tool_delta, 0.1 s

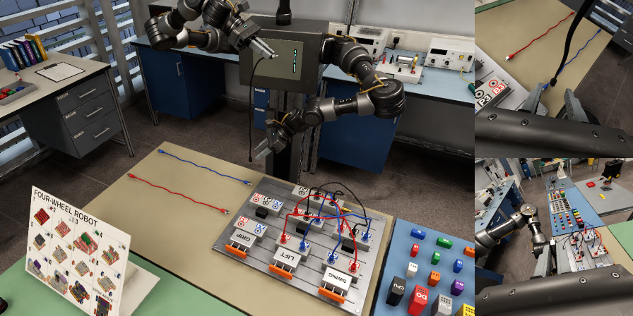R 81 375 984, 75 50 -42, -49 0 -87, 11. L 50 792 1020, -70 71 0, 0 0 100, 42. Base. Camera 940, -3 62 78, 100 4 0

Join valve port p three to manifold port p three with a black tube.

R500500500500500500489 L500498518500500500493 B500500500
